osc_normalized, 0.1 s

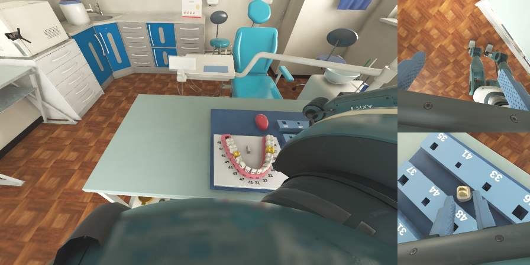R 100 -595 79, -61 -19 -77, -31 95 1, 27. L 361 321 471, 0 0 -100, 0 -100 0, 110. Base. Head -30 48. Camera 97 -39 539, 58 -33 -74, -50 -87 0

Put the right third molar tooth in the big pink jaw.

[-0.013, -0.011, -0.016, 0.000, 0.000, -0.035, 0.50, 0.000, 0.000, 0.000, 0.000, 0.000, 0.000, -1.00, 0.000, 0.000, 0.000, 0.000, 0.000]
